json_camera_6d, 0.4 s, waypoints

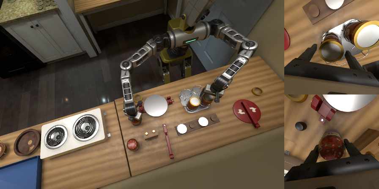R -51 175 981, 9 44 89, 91 33 -25, 77. L 474 18 958, 9 43 90, -92 -31 24, 92. Base. Camera 1030, -9 -44 -89
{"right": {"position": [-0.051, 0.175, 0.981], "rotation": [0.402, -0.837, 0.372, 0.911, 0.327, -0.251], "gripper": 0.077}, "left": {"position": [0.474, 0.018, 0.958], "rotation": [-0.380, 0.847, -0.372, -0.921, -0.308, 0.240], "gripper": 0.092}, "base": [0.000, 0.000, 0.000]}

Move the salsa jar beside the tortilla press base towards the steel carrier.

{"right": {"position": [-0.052, 0.171, 0.975], "rotation": [0.403, -0.836, 0.372, 0.911, 0.327, -0.251], "gripper": 0.060}, "left": {"position": [0.473, 0.013, 0.947], "rotation": [-0.380, 0.847, -0.372, -0.921, -0.308, 0.240], "gripper": 0.092}, "base": [0.000, 0.000, 0.000]}
